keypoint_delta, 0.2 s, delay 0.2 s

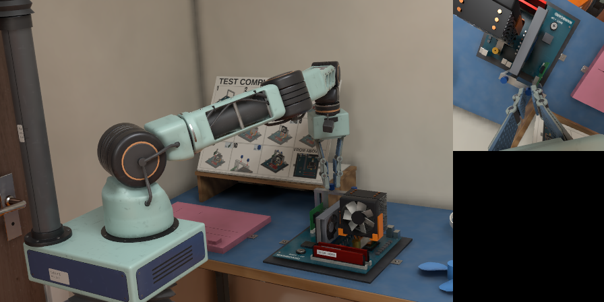R 228 602 1817, 1 100 1, -99 1 -14, 15. Base. Camera 726, -2 27 96, 100 8 0

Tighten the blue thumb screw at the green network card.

R500500500515500498484500502 B500500500
